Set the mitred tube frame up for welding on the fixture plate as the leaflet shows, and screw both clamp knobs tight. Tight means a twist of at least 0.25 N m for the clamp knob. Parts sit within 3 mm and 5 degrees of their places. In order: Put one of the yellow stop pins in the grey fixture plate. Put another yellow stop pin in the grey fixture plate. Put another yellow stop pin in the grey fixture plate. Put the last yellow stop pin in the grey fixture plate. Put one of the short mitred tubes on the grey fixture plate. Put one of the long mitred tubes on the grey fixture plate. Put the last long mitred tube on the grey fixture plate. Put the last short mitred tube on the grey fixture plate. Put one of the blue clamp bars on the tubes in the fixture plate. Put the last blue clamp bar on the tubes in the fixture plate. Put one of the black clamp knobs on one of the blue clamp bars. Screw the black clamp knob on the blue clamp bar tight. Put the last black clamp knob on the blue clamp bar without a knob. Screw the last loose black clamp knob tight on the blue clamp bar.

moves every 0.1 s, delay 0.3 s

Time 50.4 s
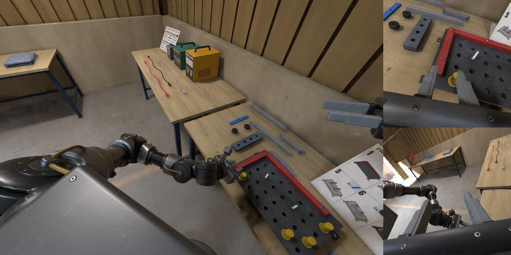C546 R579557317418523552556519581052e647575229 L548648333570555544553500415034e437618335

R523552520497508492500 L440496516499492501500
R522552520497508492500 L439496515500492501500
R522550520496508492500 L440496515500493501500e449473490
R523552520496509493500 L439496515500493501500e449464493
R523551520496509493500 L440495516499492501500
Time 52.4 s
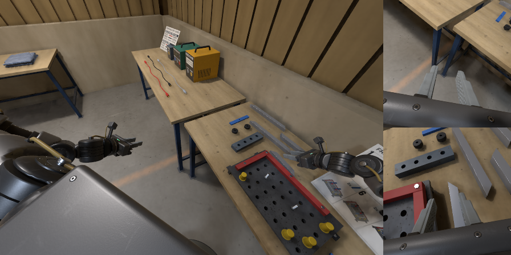C546 R623660356472569567592501539040e628595251 L433639361540562568587500450034e363549310

L500500499
hold
hold
hold
hold
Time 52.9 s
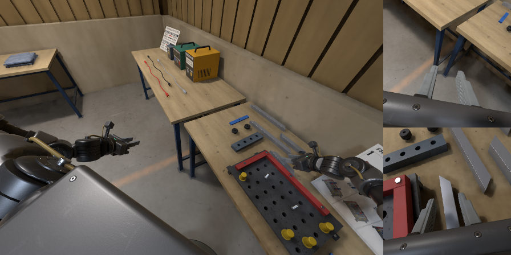C546 R625668357474570566593500537040e623597256 L431639361539562568587500451034e362548310

R499500501
hold
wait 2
R501508499
R501516498
R500520498
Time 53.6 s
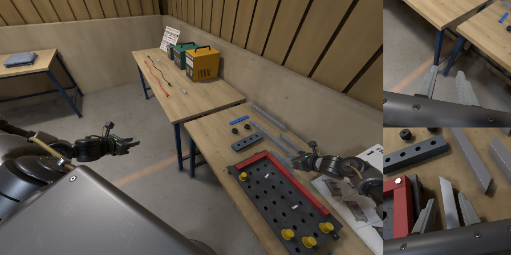C546 R625668358474570566593500536040e623597256 L431639361539562568587500451034e362548310

R500519499
R500518499
R500516500
R500510501
hold
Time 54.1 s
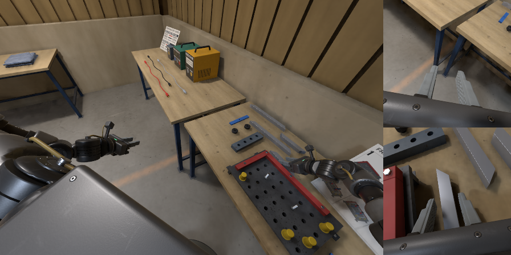C546 R625677357474570566593500537040e618599261 L431639361539562568587500451034e362548310

hold
hold
hold
hold
R500500499500500500460
